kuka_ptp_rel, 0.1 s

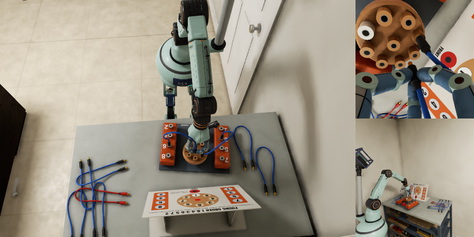R joints -2 23 92 -12 40 14, 586 -12 163, 31 -12 -94, 95 -5 31, 7, tips 0 -12 144, 10 6 144, -10 5 144. Torso joints 272. Base. Camera 1010 -122 1213, -49 4 -87, 8 100 0

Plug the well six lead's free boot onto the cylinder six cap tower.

PTP_REL {A1 -0.18, A2 0.51, A3 -0.71, A4 -0.58, A5 0.02, A6 0.85}
GRIP(37.0)
SET_thumb({thumb_x 0.0, thumb_y -1.2, thumb_z 0.6})
SET_index({index_x 0.6, index_y 0.2, index_z 1.5})
SET_middle({middle_x -0.5, middle_y 0.4, middle_z 1.5})
